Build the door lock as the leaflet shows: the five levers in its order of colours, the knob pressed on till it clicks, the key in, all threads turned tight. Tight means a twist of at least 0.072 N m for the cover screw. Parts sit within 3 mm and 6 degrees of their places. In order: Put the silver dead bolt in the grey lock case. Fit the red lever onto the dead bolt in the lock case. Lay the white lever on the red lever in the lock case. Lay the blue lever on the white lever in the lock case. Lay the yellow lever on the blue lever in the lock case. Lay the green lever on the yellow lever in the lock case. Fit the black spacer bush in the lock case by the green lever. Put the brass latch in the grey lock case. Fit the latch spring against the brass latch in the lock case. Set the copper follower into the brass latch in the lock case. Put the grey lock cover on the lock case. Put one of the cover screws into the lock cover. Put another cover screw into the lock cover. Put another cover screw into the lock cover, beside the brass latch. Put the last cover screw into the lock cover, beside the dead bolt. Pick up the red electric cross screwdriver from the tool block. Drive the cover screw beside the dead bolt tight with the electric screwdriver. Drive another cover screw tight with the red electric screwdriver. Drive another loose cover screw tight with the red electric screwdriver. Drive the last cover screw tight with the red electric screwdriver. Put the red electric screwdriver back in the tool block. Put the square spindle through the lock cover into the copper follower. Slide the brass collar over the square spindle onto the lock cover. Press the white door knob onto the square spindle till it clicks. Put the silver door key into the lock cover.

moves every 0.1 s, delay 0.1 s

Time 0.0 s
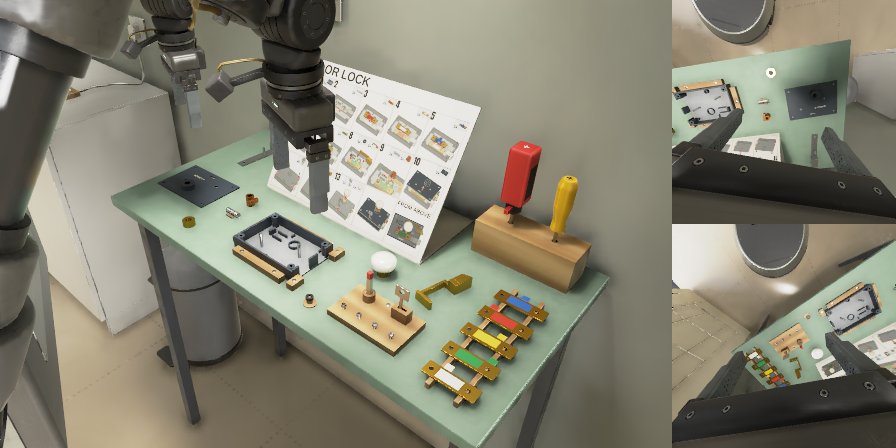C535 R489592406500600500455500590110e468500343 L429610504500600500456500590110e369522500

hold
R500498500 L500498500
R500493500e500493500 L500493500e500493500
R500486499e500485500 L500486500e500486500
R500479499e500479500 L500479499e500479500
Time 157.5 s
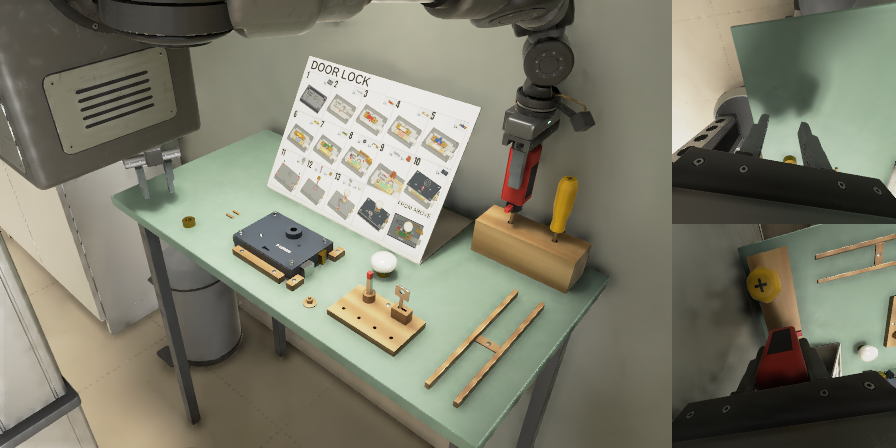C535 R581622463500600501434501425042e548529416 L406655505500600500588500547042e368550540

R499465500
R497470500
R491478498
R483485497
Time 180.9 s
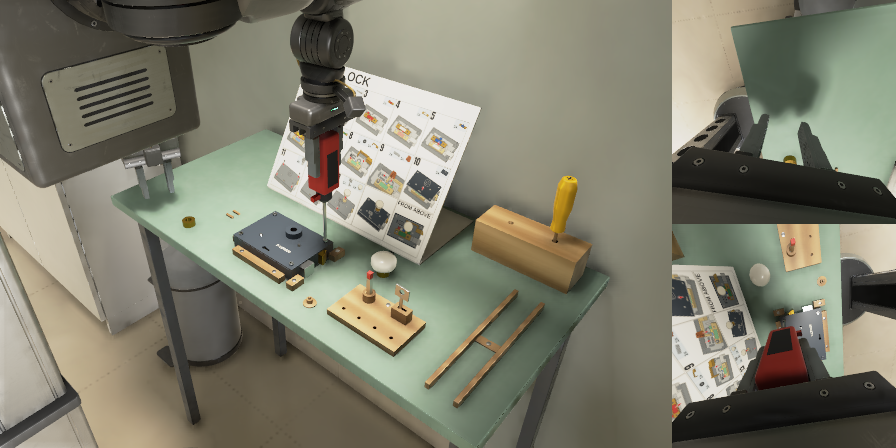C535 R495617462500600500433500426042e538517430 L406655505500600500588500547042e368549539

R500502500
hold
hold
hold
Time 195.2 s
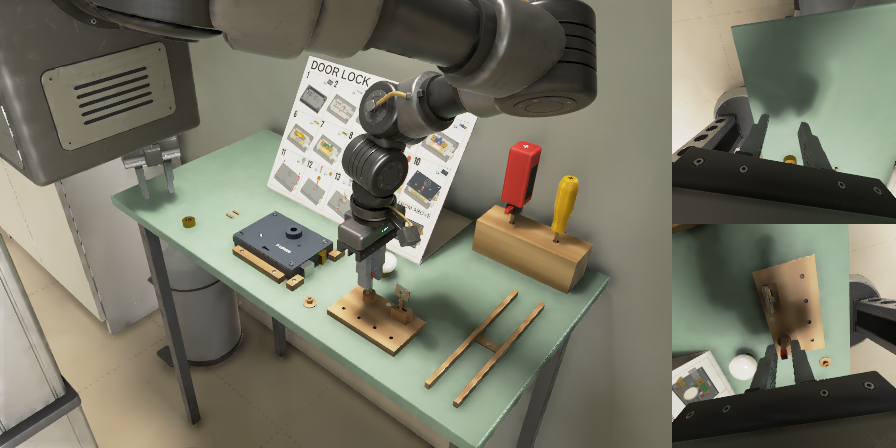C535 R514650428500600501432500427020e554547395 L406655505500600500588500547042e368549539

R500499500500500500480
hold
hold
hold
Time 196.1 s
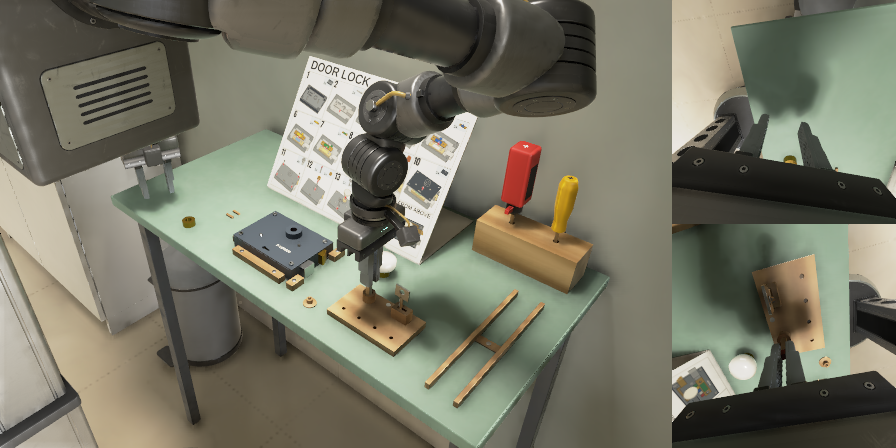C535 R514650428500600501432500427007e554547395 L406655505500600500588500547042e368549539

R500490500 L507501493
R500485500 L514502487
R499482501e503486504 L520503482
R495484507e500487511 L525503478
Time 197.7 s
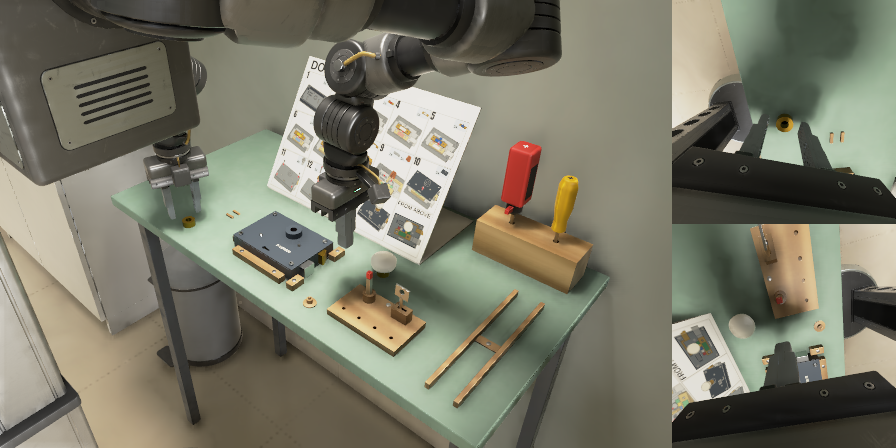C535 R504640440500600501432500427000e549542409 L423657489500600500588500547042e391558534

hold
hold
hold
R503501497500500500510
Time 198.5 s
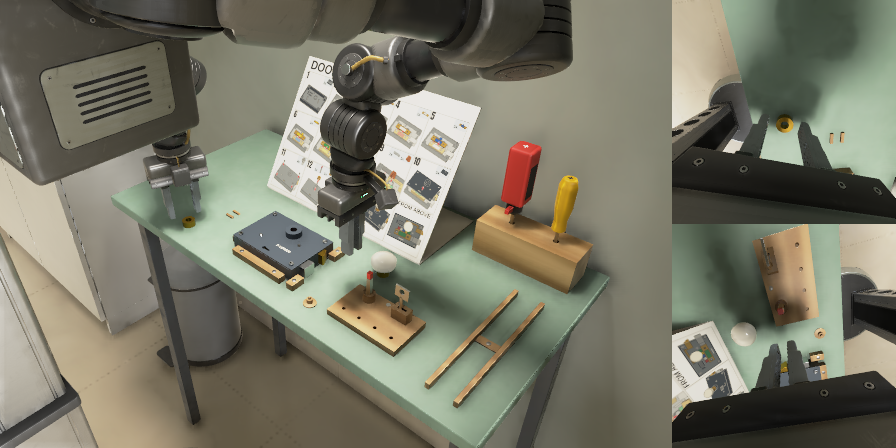C535 R507641436500600501432500427017e551542406 L423657489500600500588500547042e391558534

R516504481
R513503485501501501500
R509502490
R505501494500500500500
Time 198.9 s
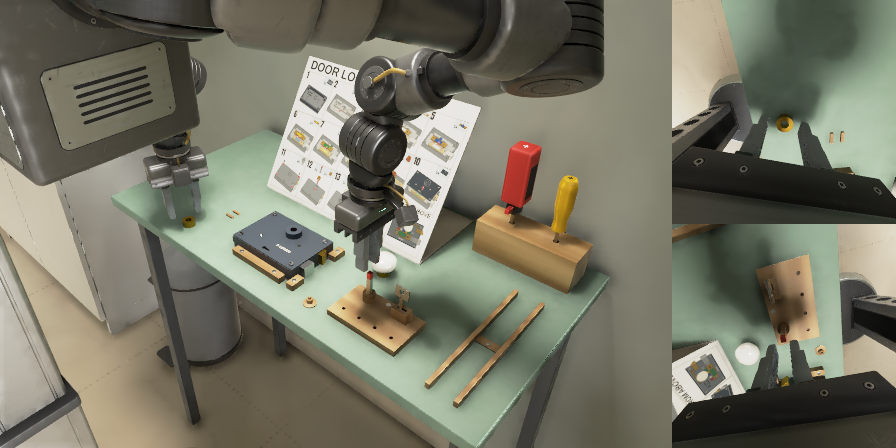C535 R513642429499600501432500427018e555542396 L423657489500600500588500547042e391558534

R501500498500500500503
hold
hold
hold
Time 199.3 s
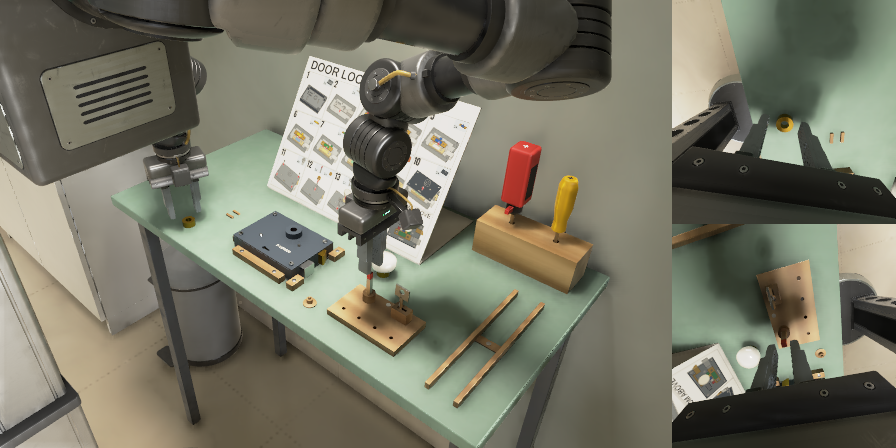C535 R514642428499600501432500427021e556542394 L423657489500600500588500547042e391558534

hold
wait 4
R500503500500499500500
R500507500500498500500
R500516500
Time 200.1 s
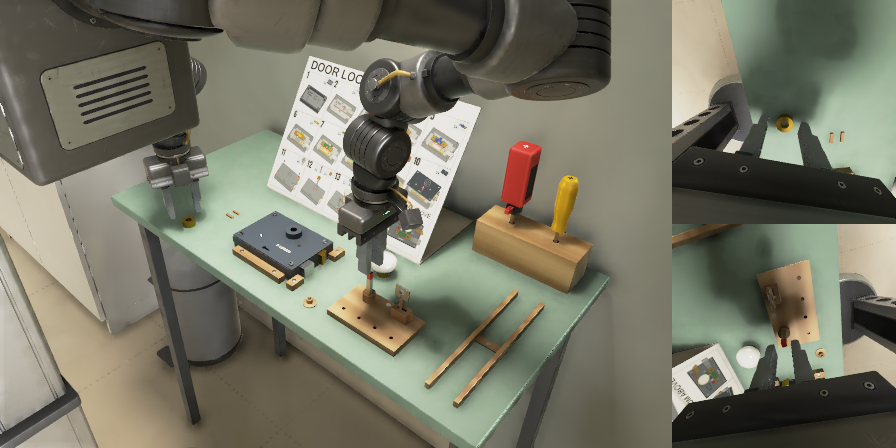C535 R514643428499600501432500427021e556543394 L423657489500600500588500547042e391558534

R500523500e495513502
R500518499e496508503
Re498504501
R500500500
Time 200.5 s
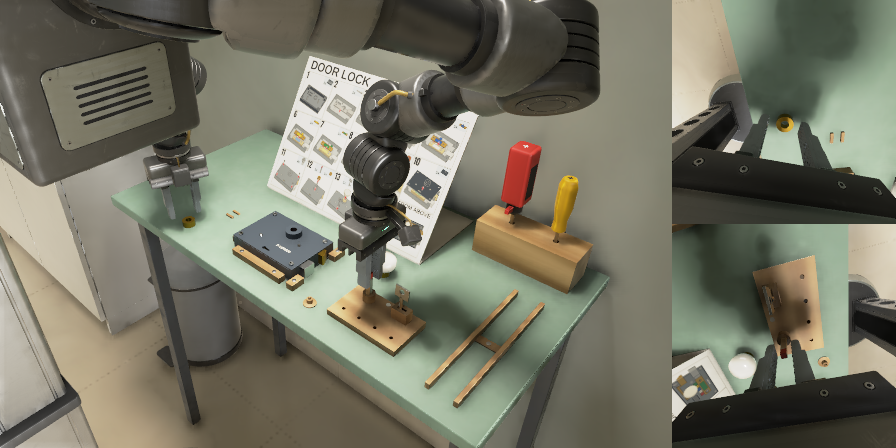C535 R514650428499600501433500426021e555547394 L423657489500600500588500547042e391558534

hold
hold
R500500500500500500479
hold
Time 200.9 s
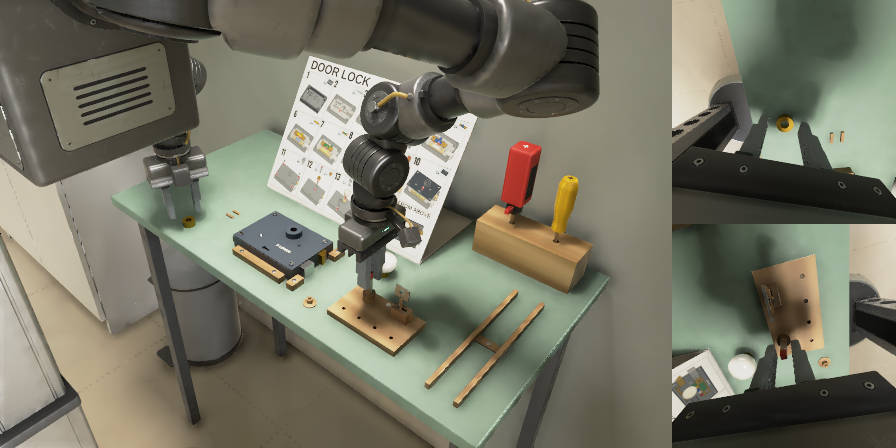C535 R514650428499600501433500426021e555547394 L423657489500600500588500547042e391558534

hold
hold
hold
hold
hold
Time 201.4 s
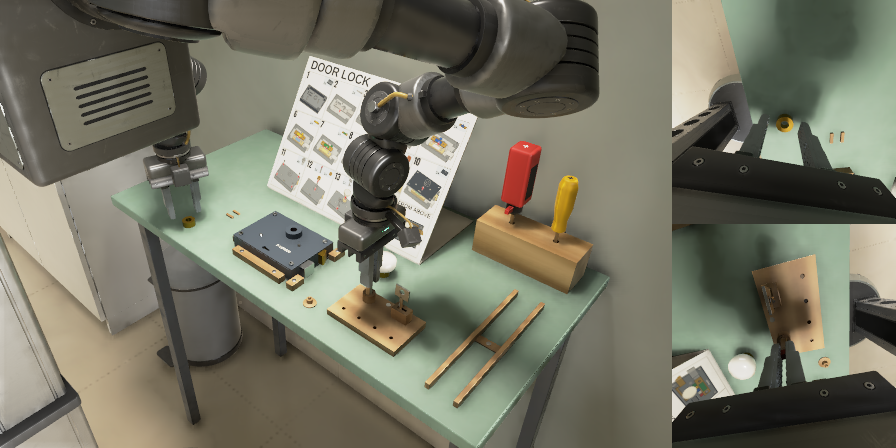C535 R514650428499600501433500426007e555547394 L423657489500600500588500547042e391558534

hold
R500495500 L501500498
R500490500 L503500497
R500485500 L504500496
R499482501 L503500497
R495484507 L502500498
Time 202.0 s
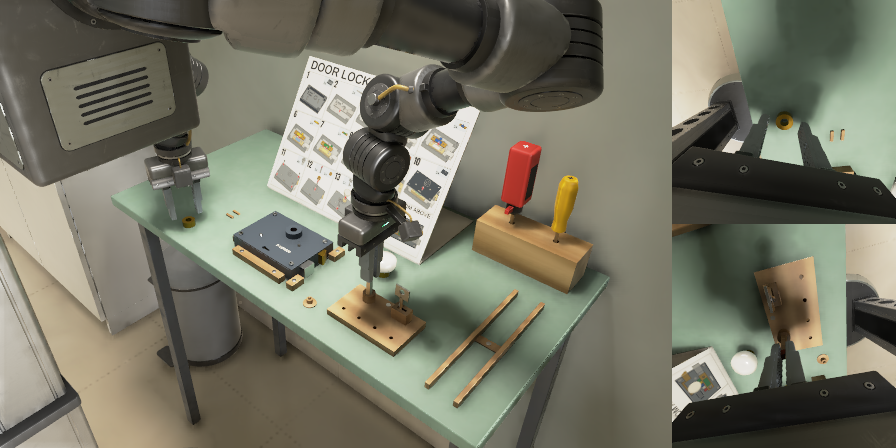C535 R514647428499600501433500426007e555545394 L424657488500600500588500547042e392559534

R488488514
R481492522
R474492530
R467493540499500499500
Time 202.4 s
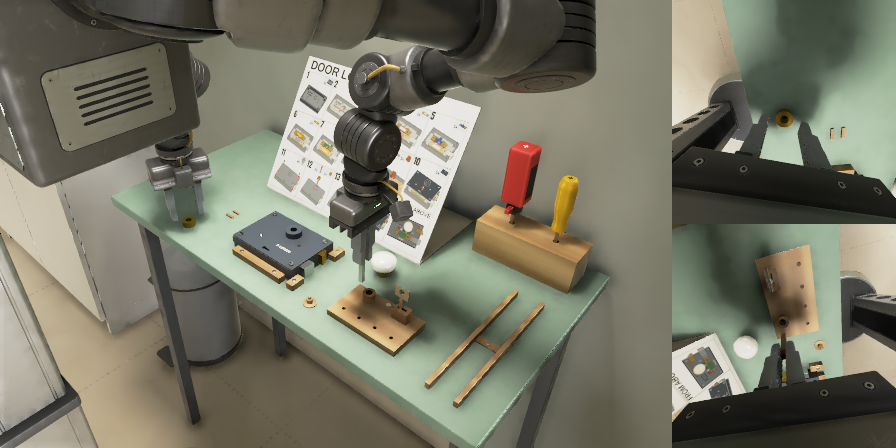C535 R510641433499600501433500426007e553542401 L425657488500600500588500547042e393559533

R461493546e466498555
R458495549e461498554
R459497548
R465499541
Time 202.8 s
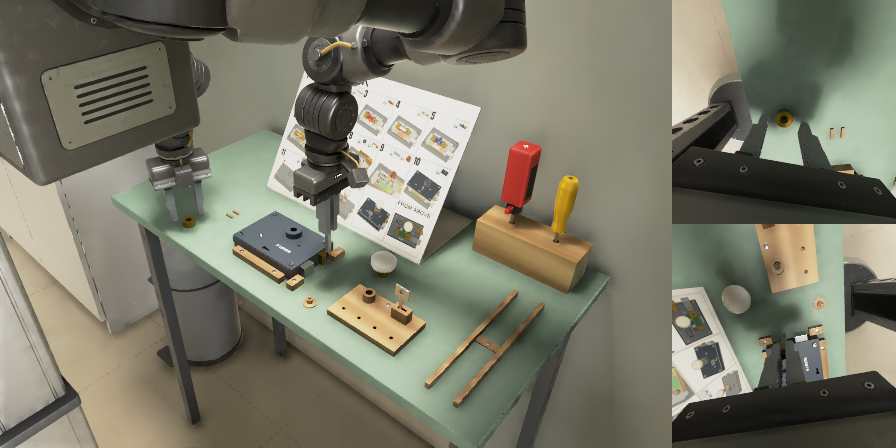C535 R494639451500600500433500426007e540542422 L425657488500600500588500547042e393559533

R471499534
R479501524
R486503516
R493503509
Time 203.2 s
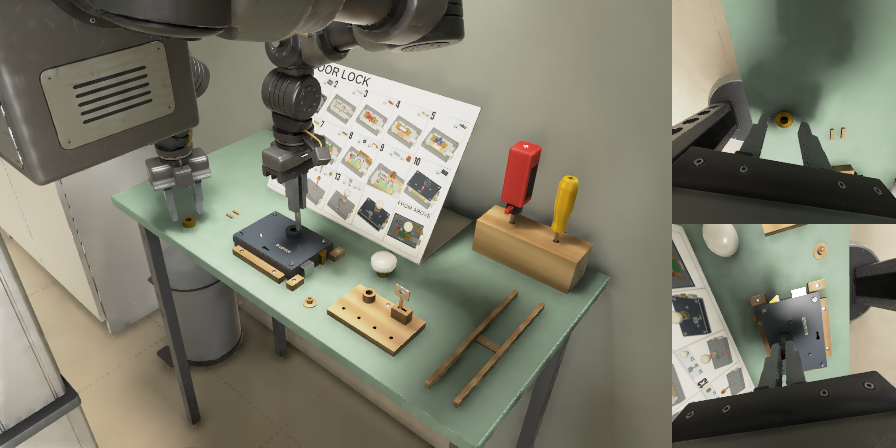C535 R482639466500600500433500426007e526543434 L424657488500600500588500547042e393559533

R497502504
hold
hold
hold
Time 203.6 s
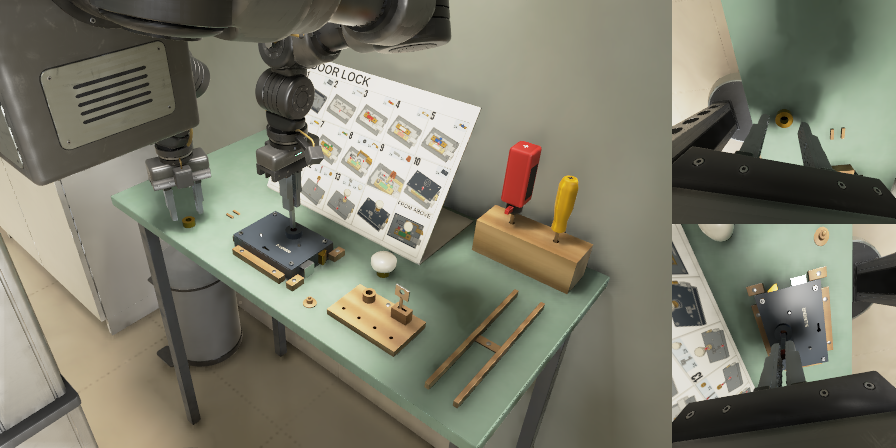C535 R480640468500600501433500426007e524544436 L424657488500600500589500547042e393559533

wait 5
R501501500
R501504500 L500501500
R500508499 L500503500
R500512499 L500506500
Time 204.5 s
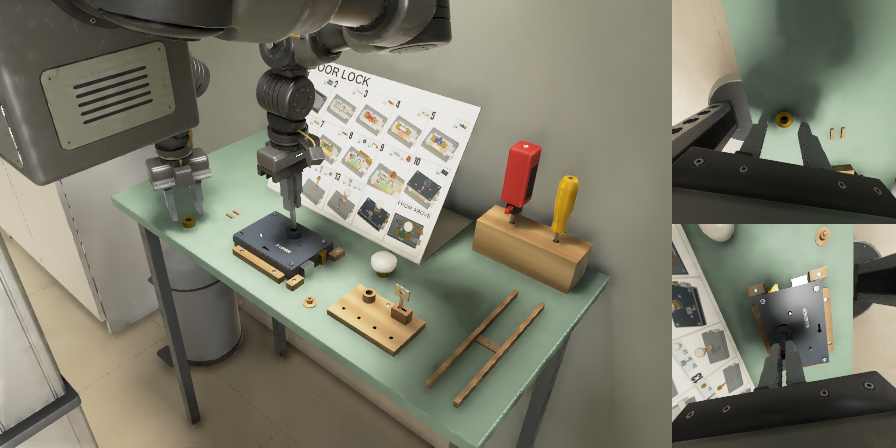C535 R480640468500600501433500426007e524545436 L424657488500600500588500547042e393559533

R500516500 L500511500
R500519500 L500515500
R499518500 L499511500
R499514500 L500504500
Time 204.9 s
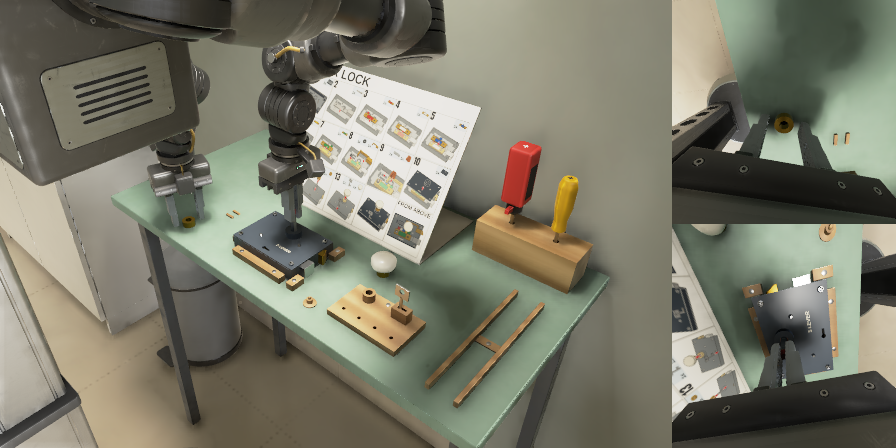C535 R480647468500600500433500426007e522549435 L424662488500600500588500547042e392561532

R500508500e497502501
R500504499 L500500499
hold
hold
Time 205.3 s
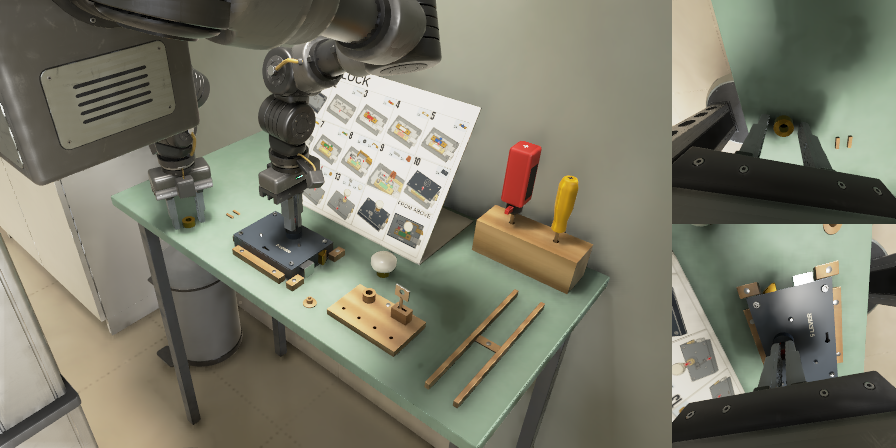C535 R480651468500600501433500426007e521551435 L424663488500600500589500547042e392562532

hold
L500500500500500501460
hold
L500500500500500500500
hold
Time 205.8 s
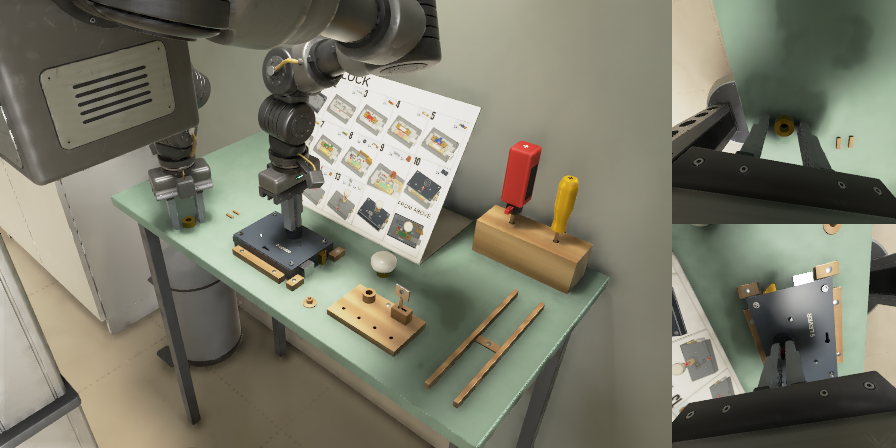C535 R480651468500600501433500426007e521551435 L424663488499600500588500547033e393562531

hold
hold
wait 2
R501501499499500500510
R500501499499500500506
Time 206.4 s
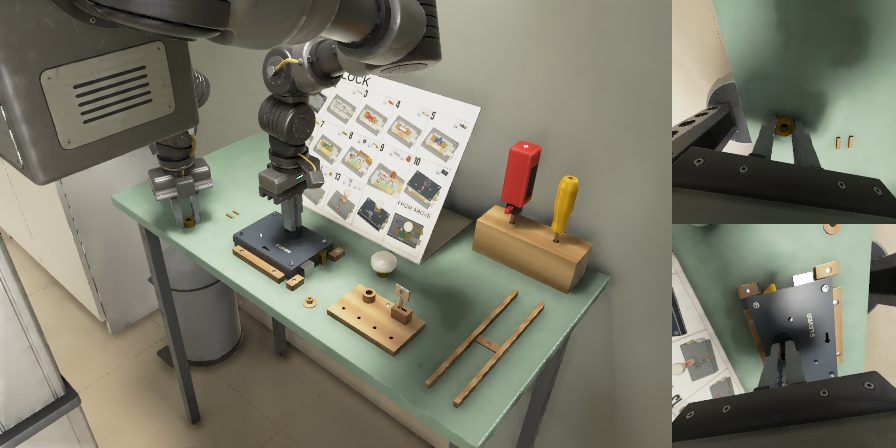C535 R480651468500600501433500426007e521551435 L424663488500600500588500547023e392562532

hold
hold
R501500500
hold
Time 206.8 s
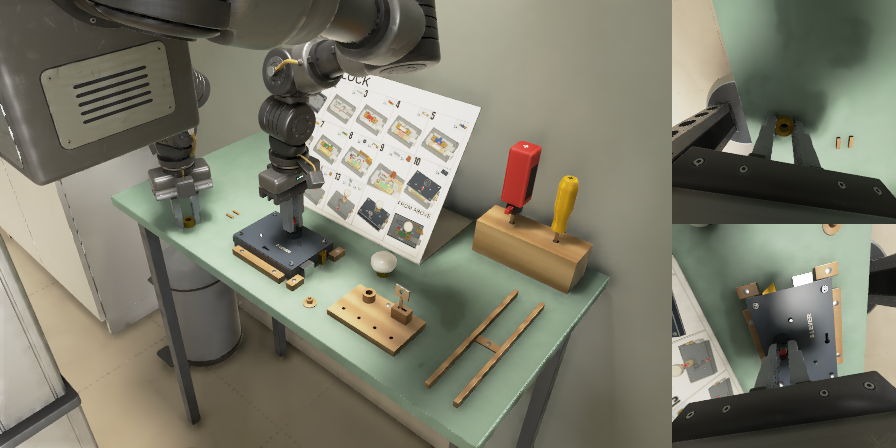C535 R480651468500600500433500426013e521551435 L424663488500600500588500547023e392562532

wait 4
R500495500 L500498500
R500490500 L501495500
R500485500 L503490499
R501483499500500500507 L507486497
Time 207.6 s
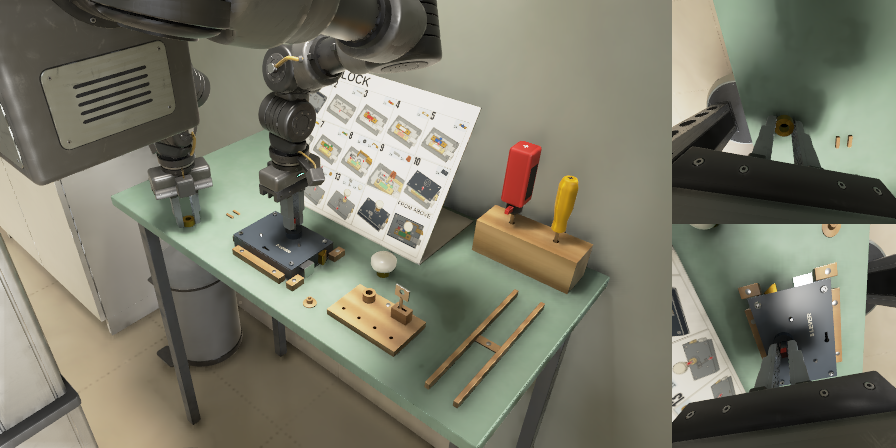C535 R480649468500600500433500426013e521550435 L424662488500600500588500547023e392562532

R508485496 L516483494
R514491493500501500522 L526483491
R524497488 L536483487e541491491
R534502484500502500523 L546483483e549490486
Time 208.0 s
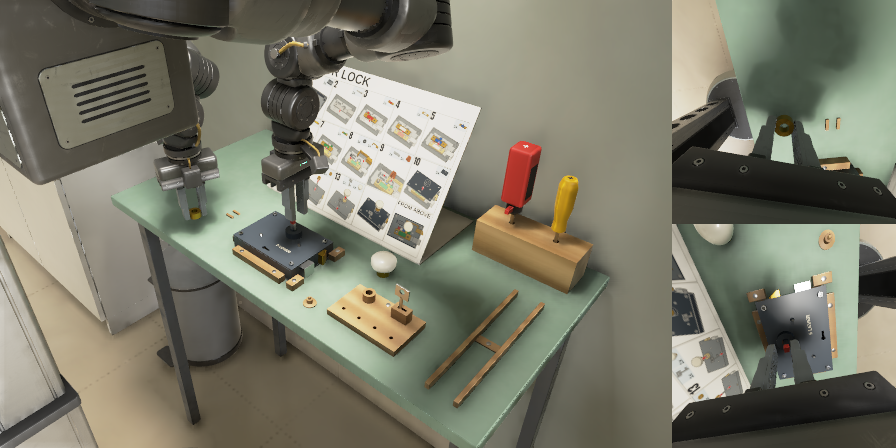C535 R482644467500600500433500426027e525546434 L430656486500600500588500547023e399559531

R545506478500503500500 L555483480e554490480
R552508475500503500512 L560483477
R554509474500503500500 L561483477
R550510476500503500500e528496465 L557484478e552480470
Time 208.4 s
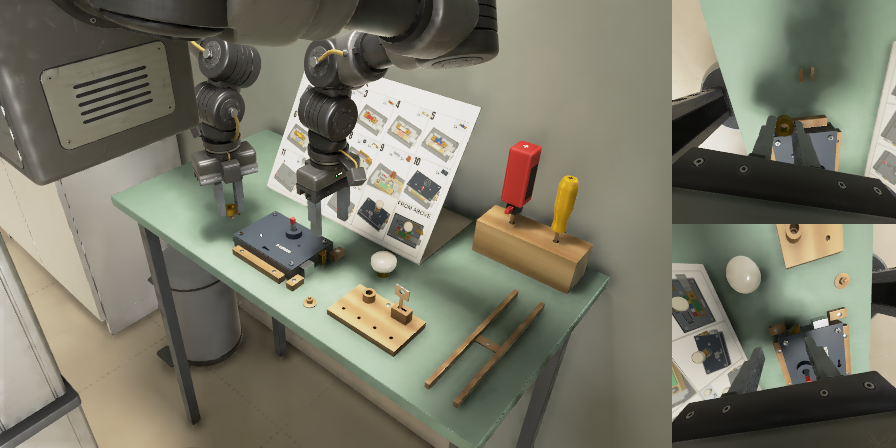C535 R500645459500600500430500429061e538545422 L452649478500600500588500547023e421555524

R542510479500503500500 L551487481e546478472
R532508484500502500500 L542491485e535485474
R521506489 L531497489
R513503494500501500500 L521500493
